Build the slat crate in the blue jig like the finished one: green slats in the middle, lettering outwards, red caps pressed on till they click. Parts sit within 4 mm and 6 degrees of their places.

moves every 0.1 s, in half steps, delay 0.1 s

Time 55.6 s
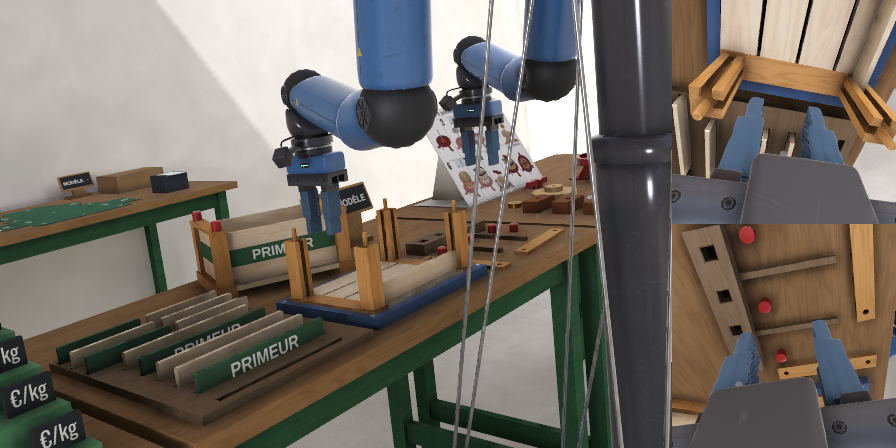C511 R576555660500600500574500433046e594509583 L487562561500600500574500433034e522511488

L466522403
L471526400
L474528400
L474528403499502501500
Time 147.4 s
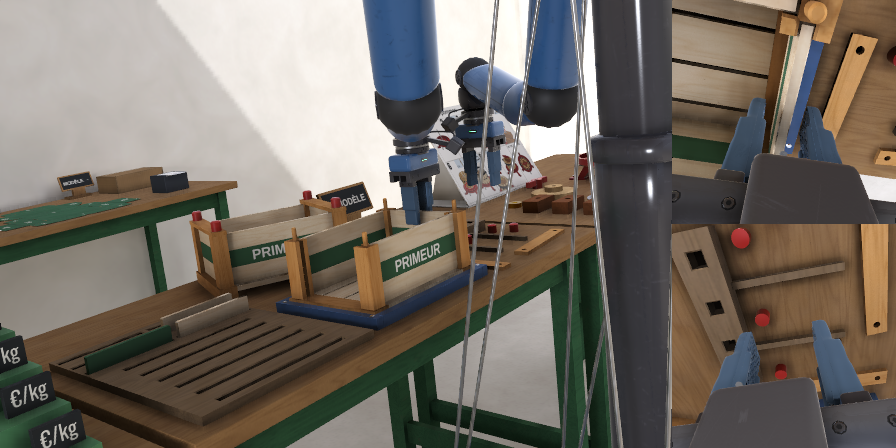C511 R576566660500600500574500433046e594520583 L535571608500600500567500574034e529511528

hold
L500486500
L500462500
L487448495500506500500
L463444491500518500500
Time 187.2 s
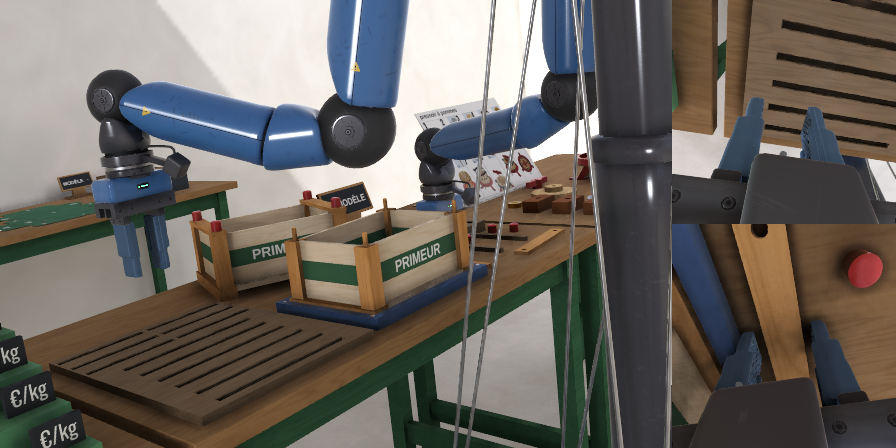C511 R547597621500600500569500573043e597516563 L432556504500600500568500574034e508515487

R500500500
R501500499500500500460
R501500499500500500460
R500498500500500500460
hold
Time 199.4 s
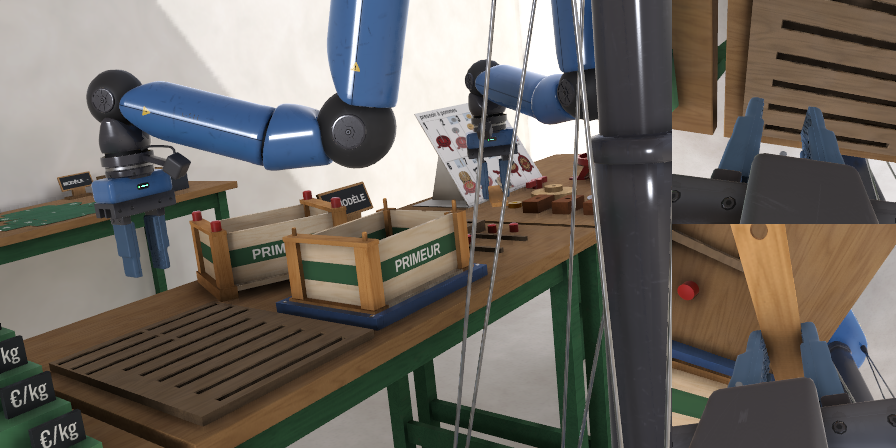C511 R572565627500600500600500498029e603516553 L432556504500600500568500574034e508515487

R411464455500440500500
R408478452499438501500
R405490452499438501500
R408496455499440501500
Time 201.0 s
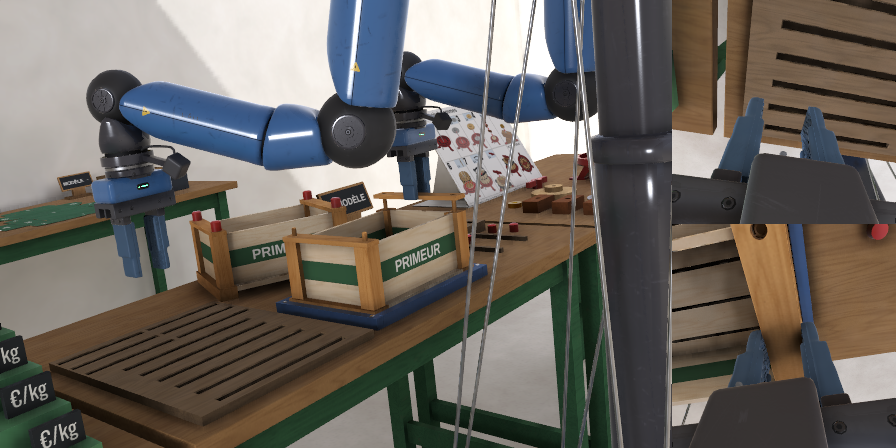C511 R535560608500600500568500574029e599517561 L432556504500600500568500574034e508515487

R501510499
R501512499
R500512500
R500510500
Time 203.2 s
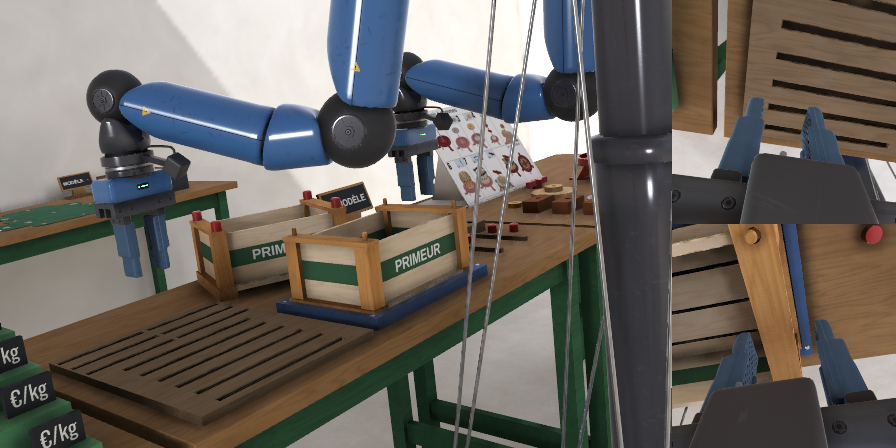C511 R536559611500600500568500574050e598517562 L432556504500600500568500574034e508515487

R530524587
R526550577
R524570563
R520574553
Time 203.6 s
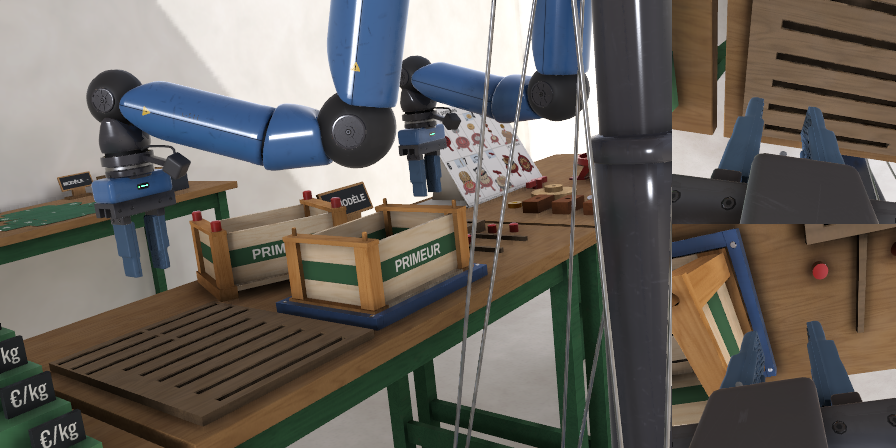C511 R543566631500600499568501573038e593516570 L432556504500600500568500574034e508515487

R516568546
R513552534
R508534523
R504516510
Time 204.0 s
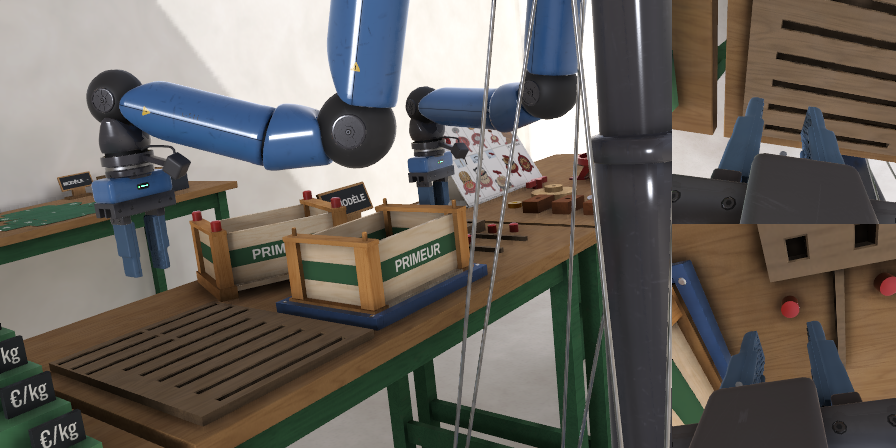C511 R547579640500600499568501573038e591515574 L432556504500600500568500574034e508515487

R501504501
hold
hold
R502524496
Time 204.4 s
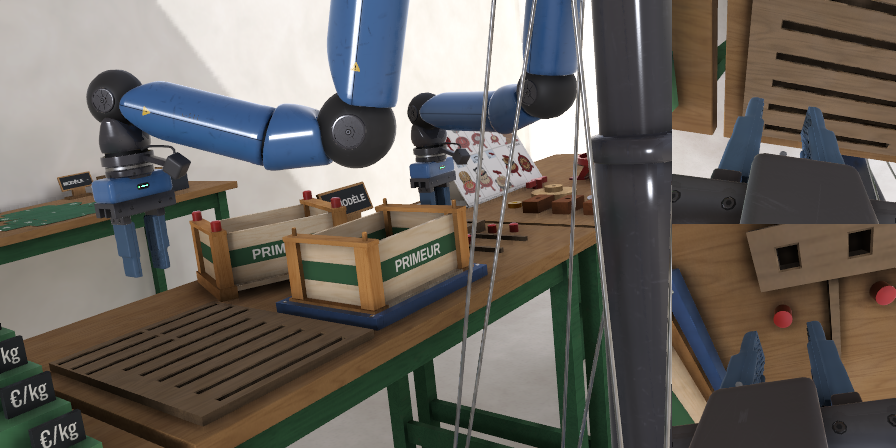C511 R547581641500600500568500574038e591515574 L432556504500600500568500574034e508515487

R503548494500500500495
R504554493
R503550494
R503544497
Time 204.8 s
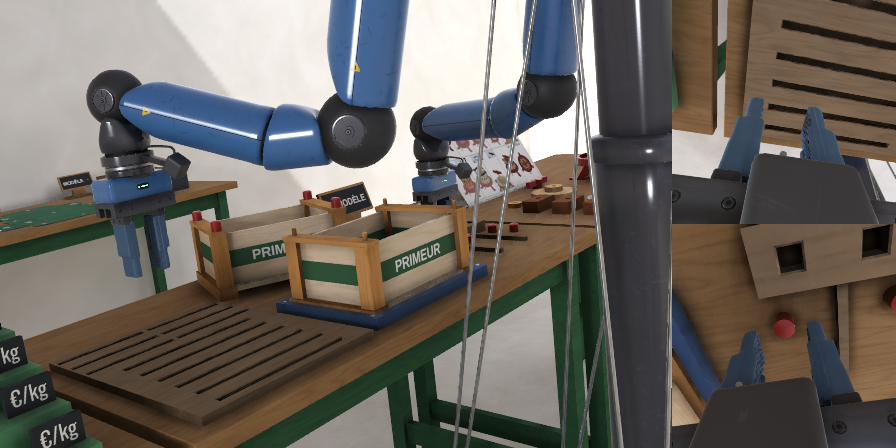C511 R548591640500600500568500574036e590515574 L432556504500600500568500574034e508515487

R500534500
R500520500
hold
hold
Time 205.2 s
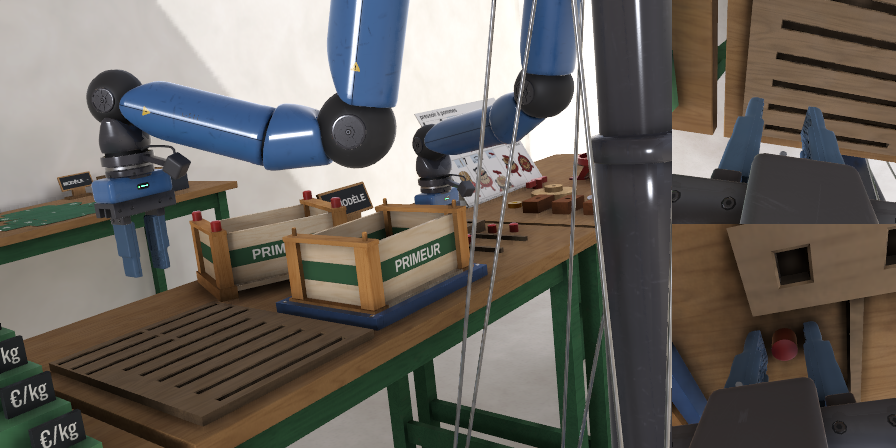C511 R548597639500600500568500574033e590515576 L432556504500600500568500574034e508515487

R500498500500500500467
hold
hold
hold
hold
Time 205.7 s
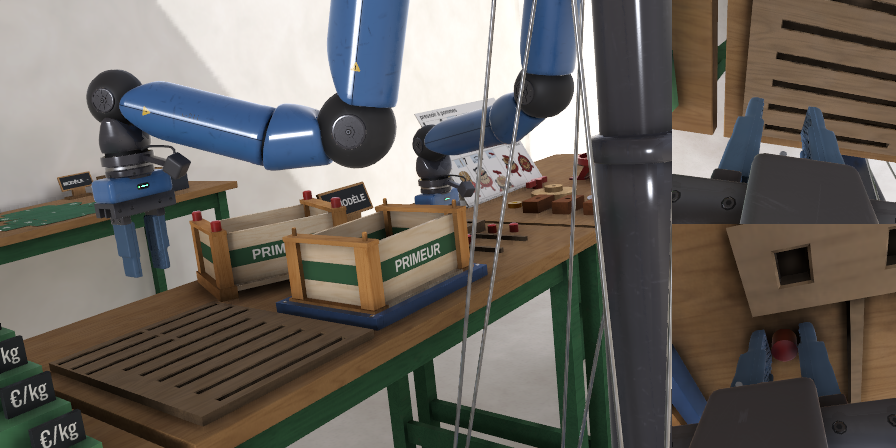C511 R548597639500600500568500574019e590515576 L432556504500600500568500574034e508515487

hold
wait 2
R499480499
R496458496
R489440488
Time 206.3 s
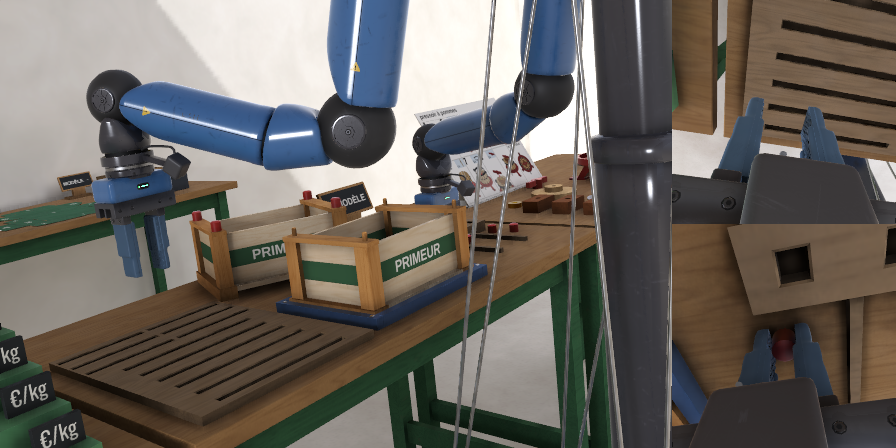C511 R548594639500600500568500574019e590515574 L432556504500600500568500574034e508515487

R481424483
R475412477
R474406475
R471406472
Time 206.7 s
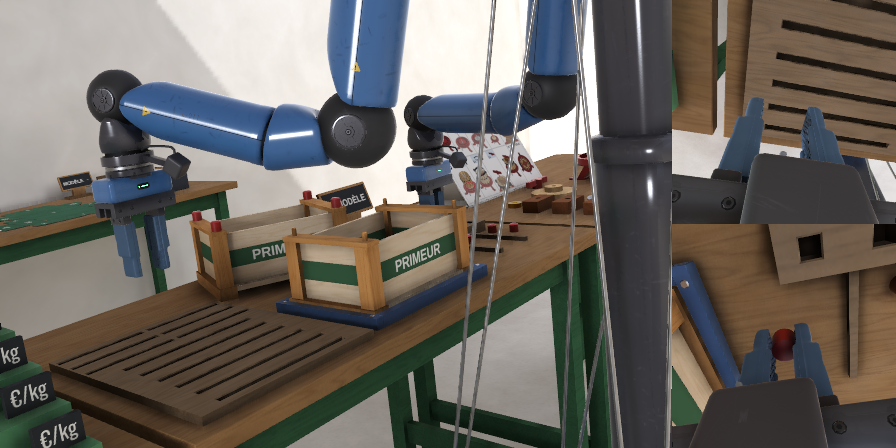C511 R543576635500600500568500574019e591516571 L432556504500600500568500574034e508515487

R464410468
R450424456
R439444445
R429466437
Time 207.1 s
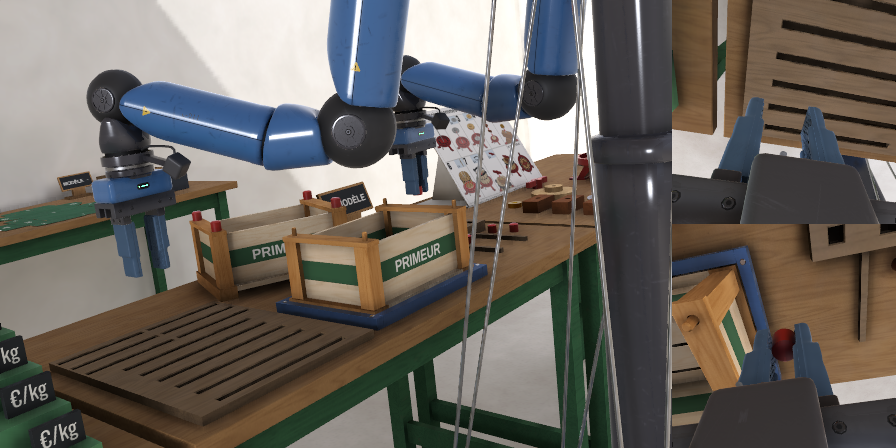C511 R536559628500600500568500574019e590515571 L432556504500600500568500574034e508515487

R424486432
R423496430
R423498430
R423500430
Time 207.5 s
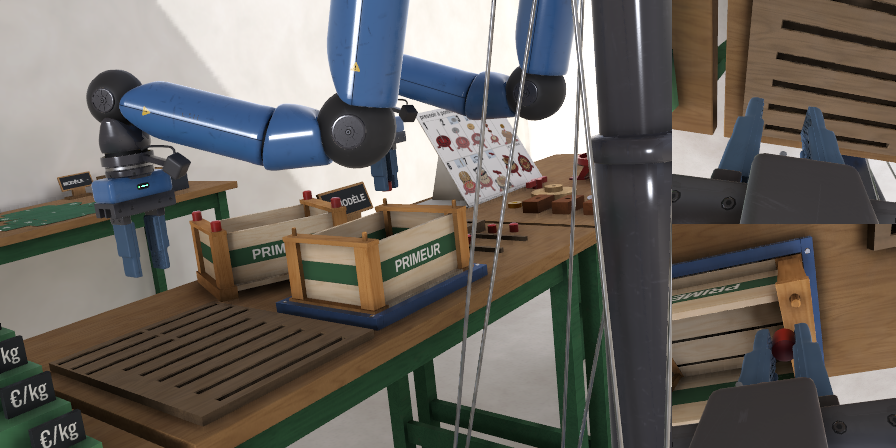C511 R517555611501600500568499574019e582514571 L432556504500600500568500574034e508515487

R423500430
R423502430
R423504430
R423504430
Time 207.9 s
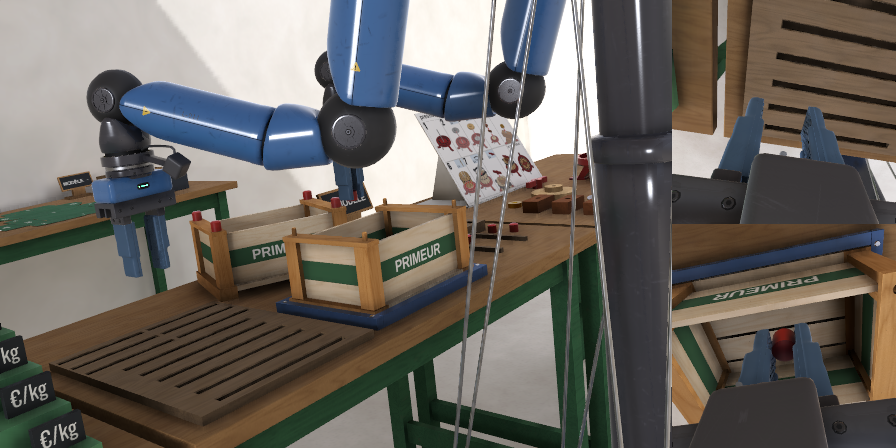C511 R500555596501600500568500574019e572512570 L432556504500600500568500574034e508515487

R424506432
R429508435
R435510440
R450508453
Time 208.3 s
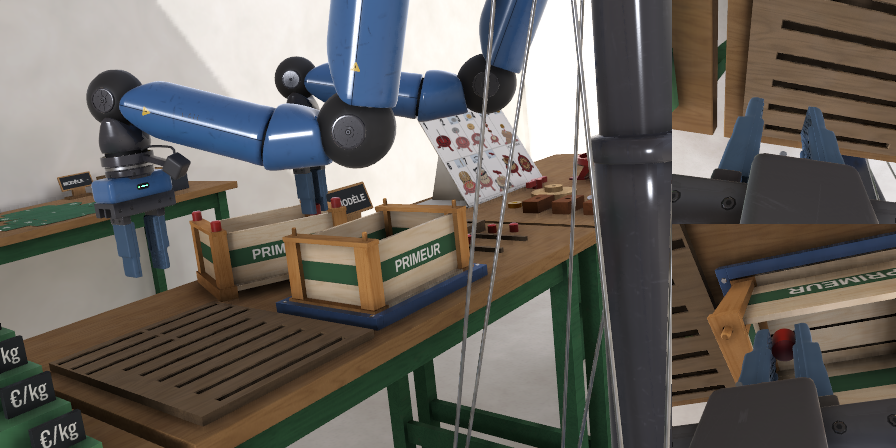C511 R486557582501600500568499574019e563509568 L432556504500600500568500574034e508515487

R465504469
R483500485
R497500497
hold
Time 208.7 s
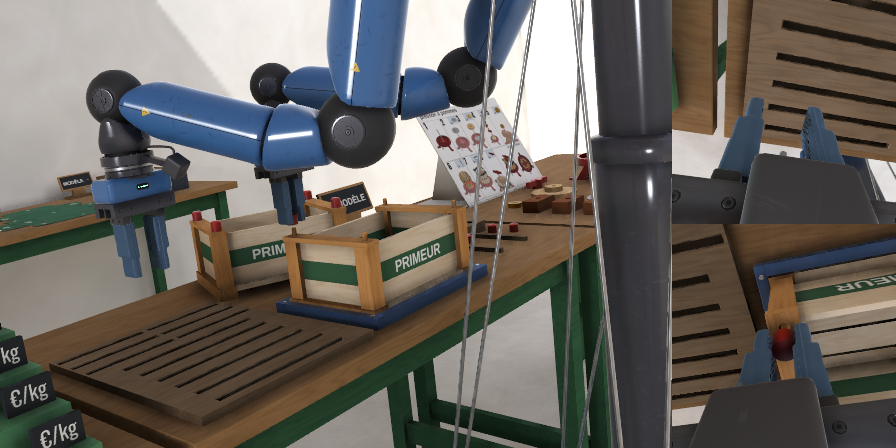C511 R477558575500600500568500574019e556506566 L432556504500600500568500574034e508515487

hold
R500506500
R500512500
R500514500
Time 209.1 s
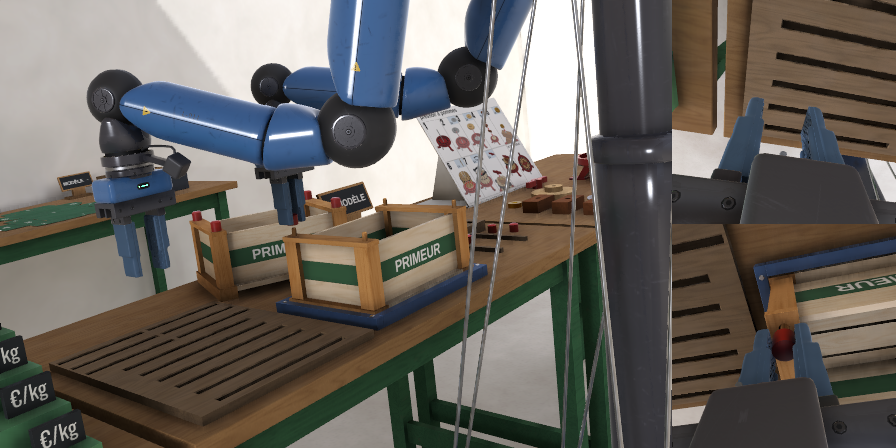C511 R477559575500600500568500574019e557506566 L432556504500600500568500574034e508515487

R500514500
R500514500
R501520499
R500516500
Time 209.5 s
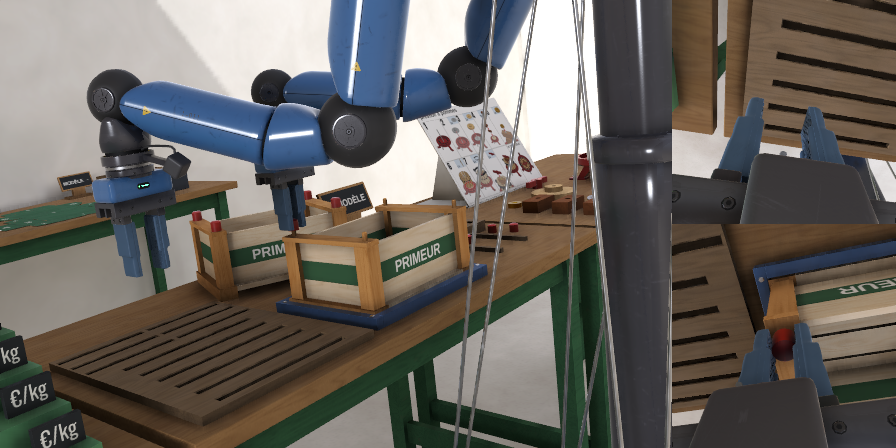C511 R477562575500600500568500574019e557506566 L432555504500600500568500574034e508515487

R499514501
R500520500
R500524500
R500524500500500500500
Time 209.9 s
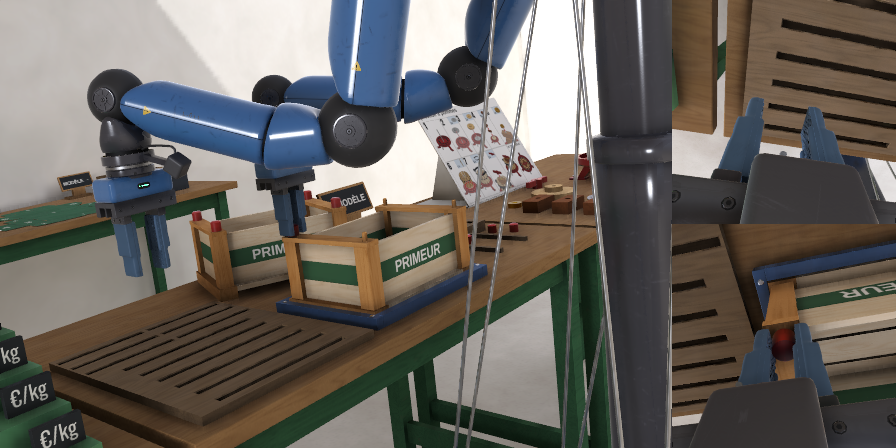C511 R477563575500600500568500573019e556505566 L433555503500600500568500574034e508515487

hold
hold
R503512500
R503502500499500499519
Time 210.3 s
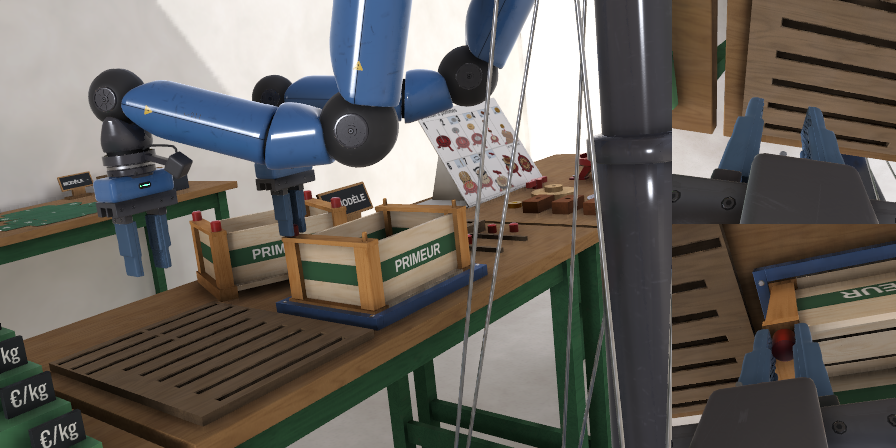C511 R477563575500600500568500573019e556506566 L433555503500600500568500574034e508515487

R500500500
R500500500500500500500
hold
hold
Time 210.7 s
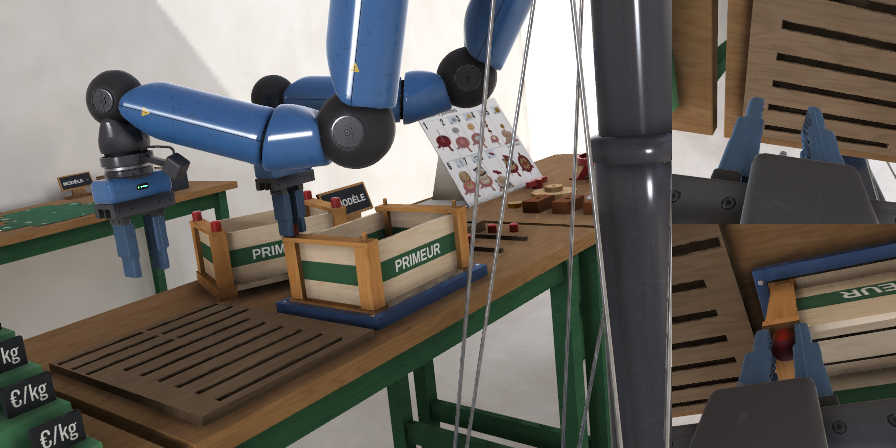C511 R477563575500600500568500573026e557506566 L432556504500600500568500574034e508515487

hold
R500494500
R500476500
R503456503
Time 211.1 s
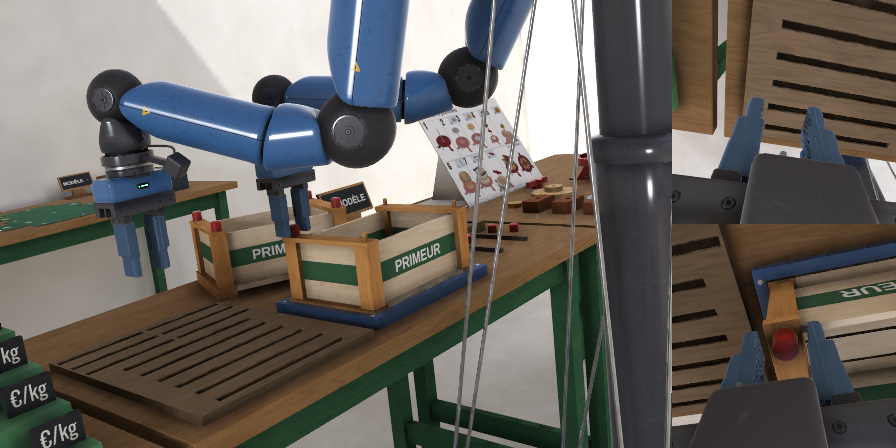C511 R477562575500600500568500573038e557506566 L432555504500600500568500574034e508515487

R519448517
R537452536
R557472557
R569490570
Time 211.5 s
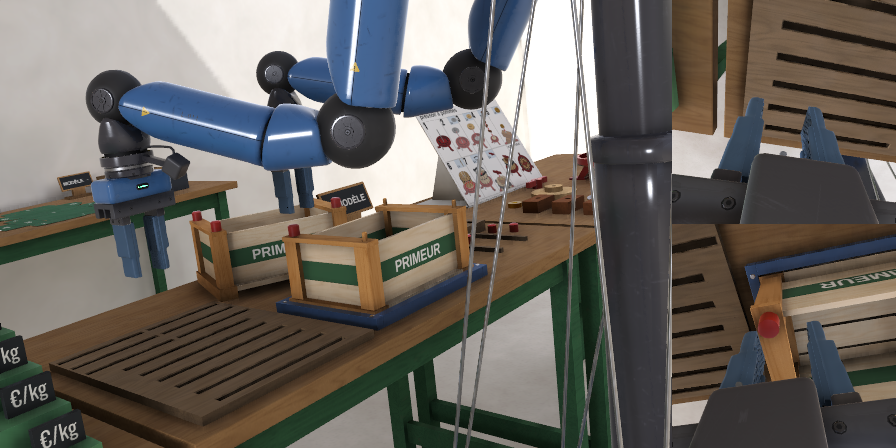C511 R481552579500600500568500573038e560507567 L432556504500600500568500574034e508515487

R576500574
R576502574
R575502575
R573502574
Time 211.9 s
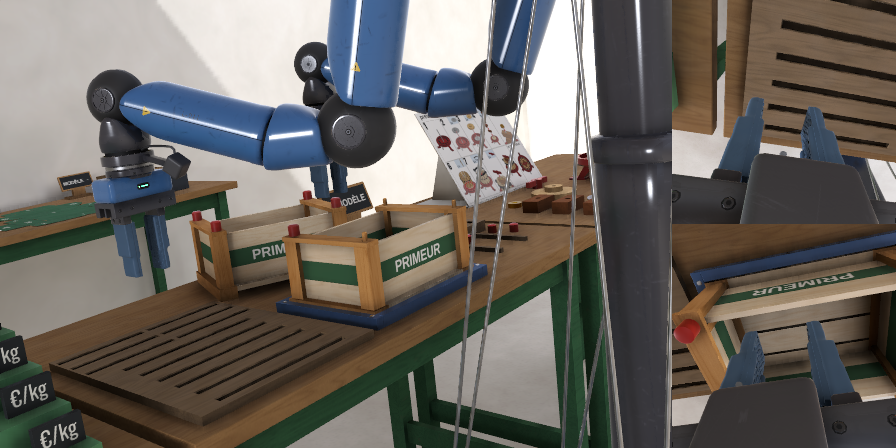C511 R499551597499600500568501573038e574512571 L432556504500600500568500574034e508515487

R575504573
R576510574
R573516574
R572522573
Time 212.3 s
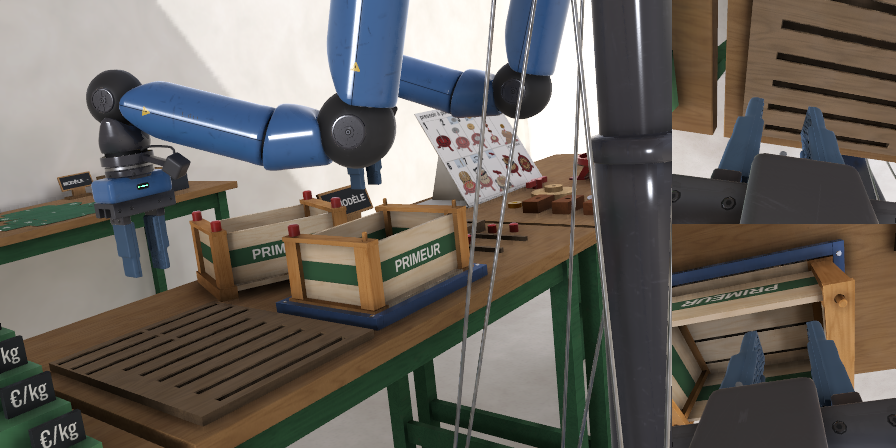C511 R516553614500600500568501573038e582514572 L432556504500600500568500574034e508515487

R572528573
R570534571
R568538568
R568542568
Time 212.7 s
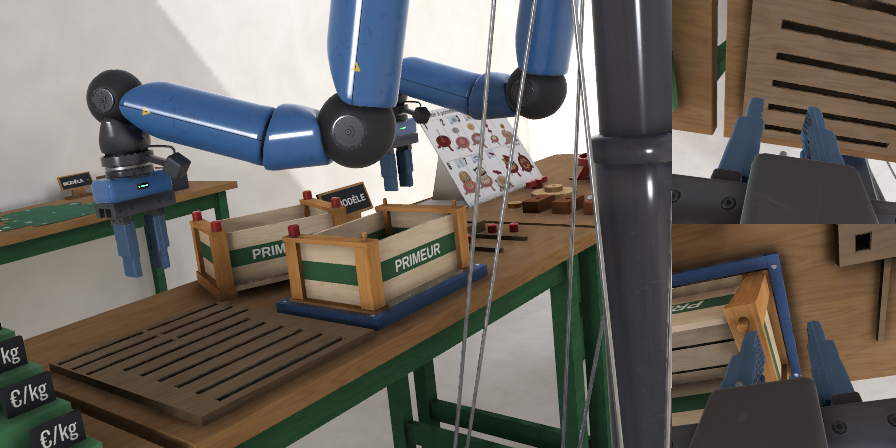C511 R532559630500600500568501573038e587515574 L432556504500600500568500574034e508515487

R568546568
R566546567
R566546567
R565544568
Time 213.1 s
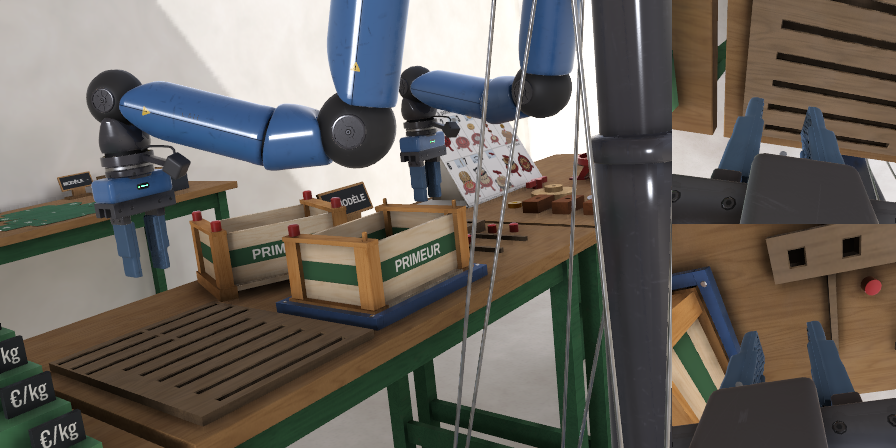C511 R547569645500600499568501573038e589514578 L432556504500600500568500574034e508515487

R562542565
R557540559
R544530546
R529520530
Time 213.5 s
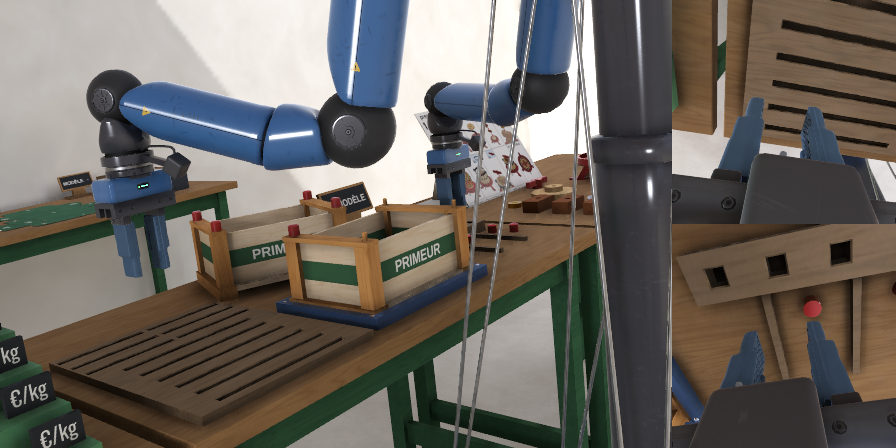C511 R561579658500600499568501573038e590513585 L432556504500600500568500574034e508515487

R512510516
R504502504
R500498500
hold
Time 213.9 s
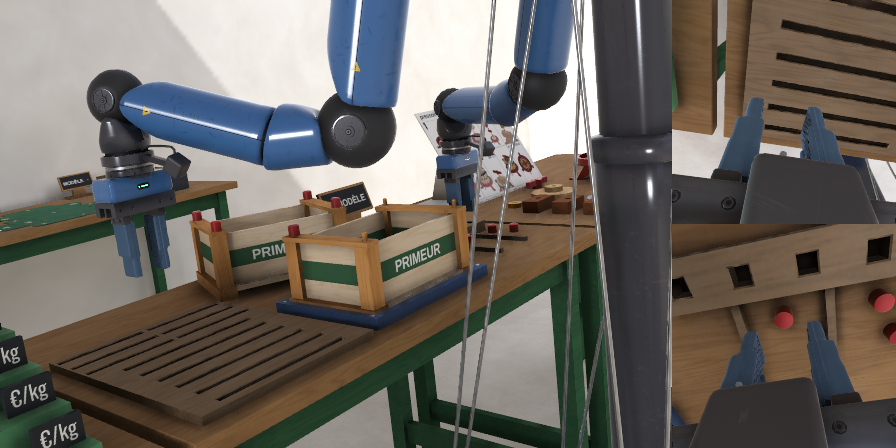C511 R563581661500600500568500573038e590512586 L432556504500600500568500574034e508515487

hold
hold
R503524497
R504548493500500500495
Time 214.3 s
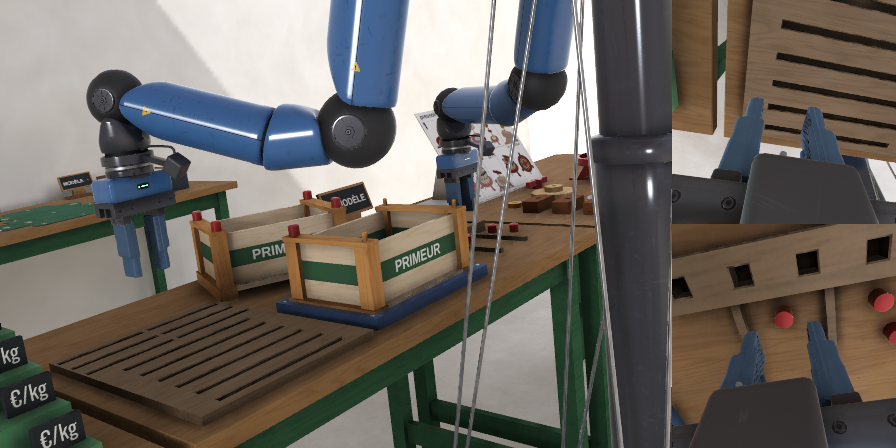C511 R564583661500600500568500573038e590512587 L432556504500600500568500574034e508515487

R504554493
R504550496
R503544497
R501536499
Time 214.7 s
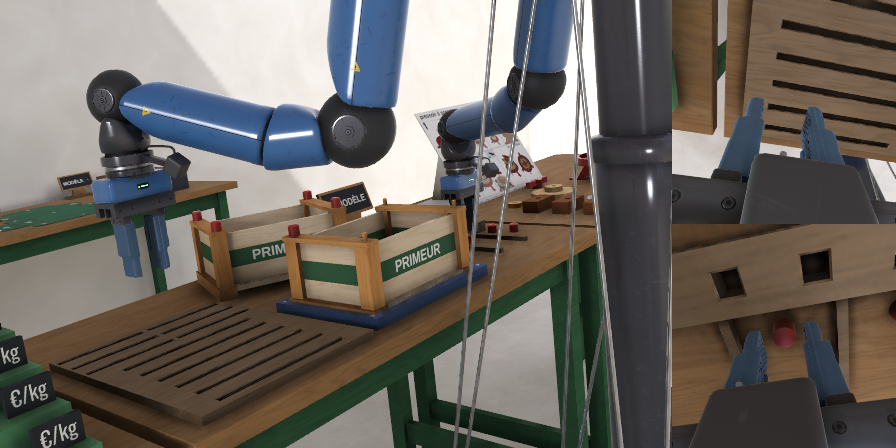C511 R564594660500600500568500573033e590512588 L432556504500600500568500574034e508515487

R500520500
hold
hold
R500498497500500500467
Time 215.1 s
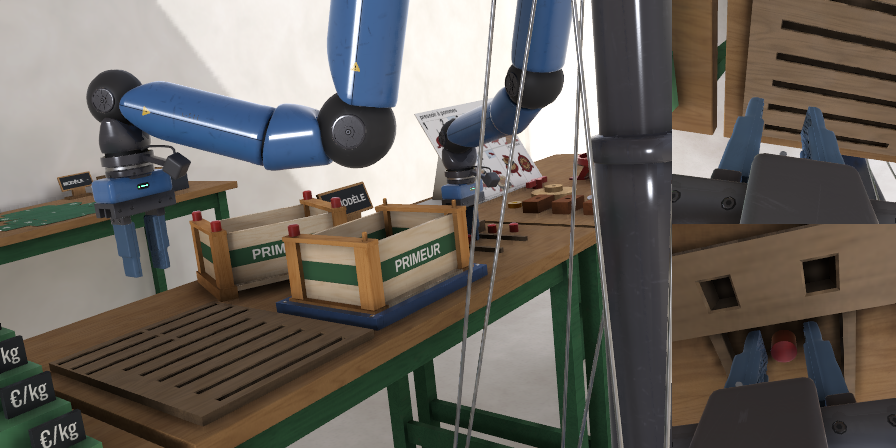C511 R564597660500600500568500573033e589512589 L432556504500600500568500574034e508515487

hold
R500500500
hold
hold
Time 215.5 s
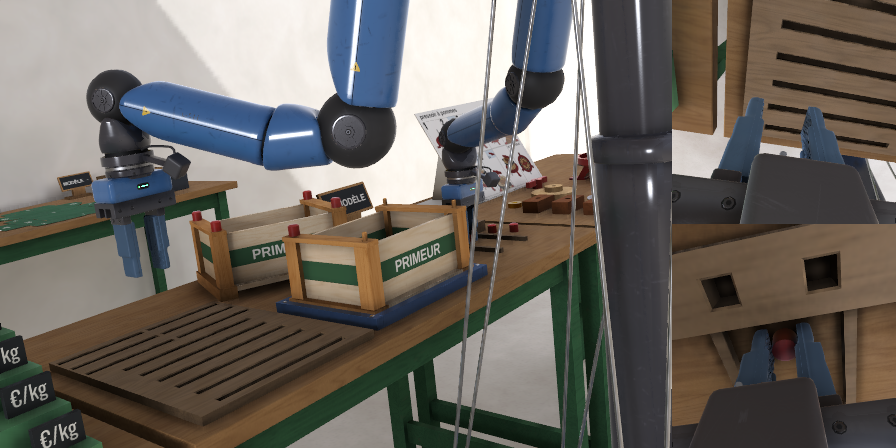C511 R564597660500600500568500573019e589512589 L432556504500600500568500574034e508515487

hold
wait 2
R499480496
R493460487
R484446466
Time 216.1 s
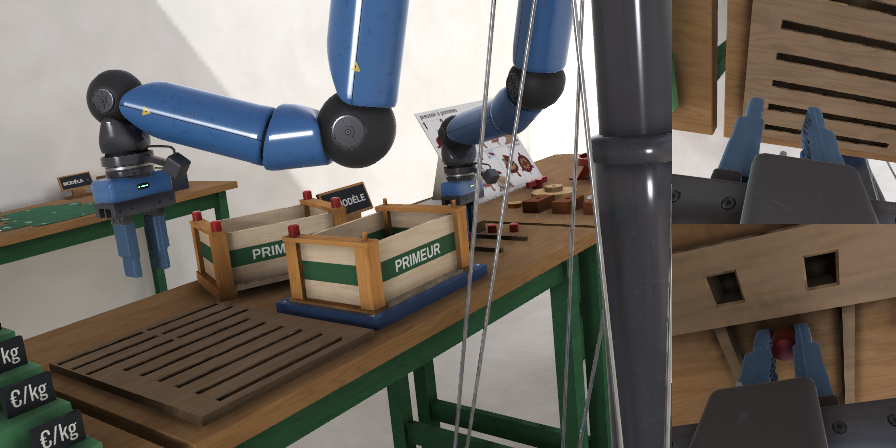C511 R564592659500600500568500573019e590513586 L432556504500600500568500574034e508515487

R473436446
R466428433
R464426430
R465426428
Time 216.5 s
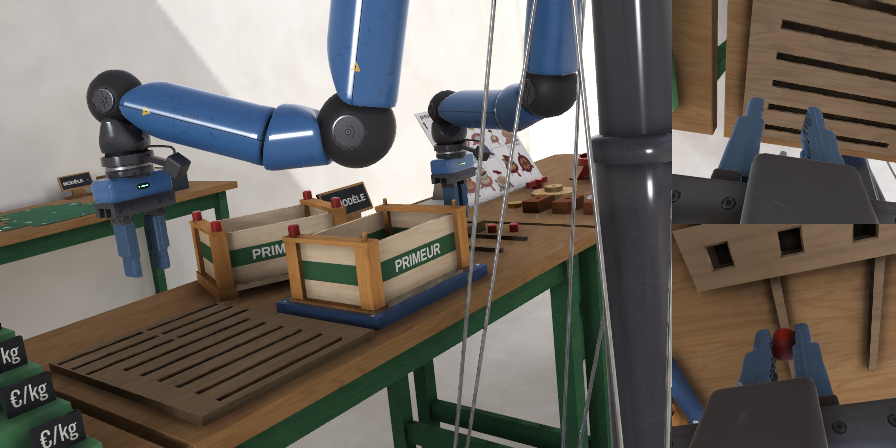C511 R557577645500600501568499573019e593515573 L432556504500600500568500574034e508515487

R464426427
R460432423
R458442418
R454454411
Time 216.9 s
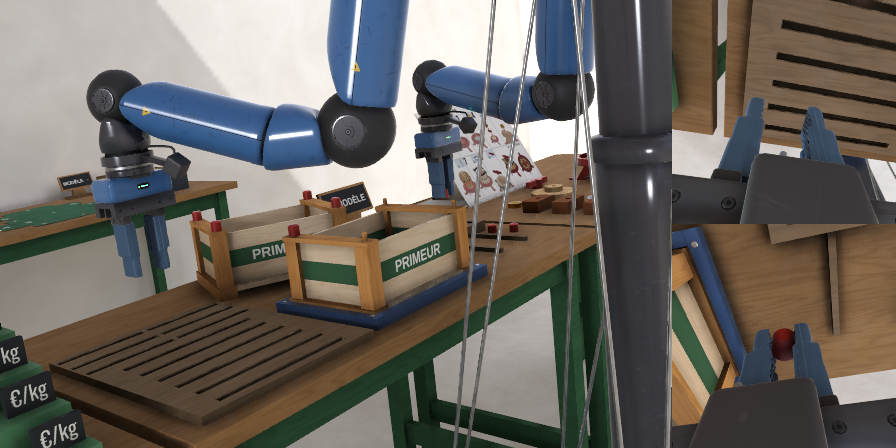C511 R548562628500600501568499573019e596516565 L432556504500600500568500574034e508515487

R453466404
R451480403
R449490403
R450498401
